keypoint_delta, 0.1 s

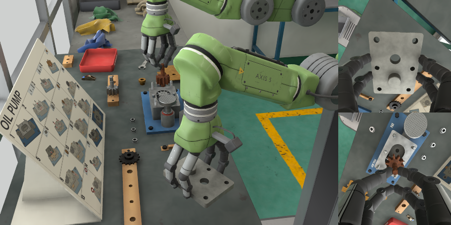R -37 444 968, 0 100 0, -78 0 -63, 4, tips 18 -9 146, 18 11 146, -18 4 146, -18 -6 146. L 51 498 536, 0 100 0, -74 0 -67, 78, tips 19 47 147, 18 -46 147, -18 -46 147, -18 47 147. Base. Camera 606, -1 54 84, 100 2 0

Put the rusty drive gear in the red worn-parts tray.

R498499505498500498505500503t500517492i500476488m500478487r500522488 L500499501511499510489499490t500475497i500537492m500542490r500455490 B500500500
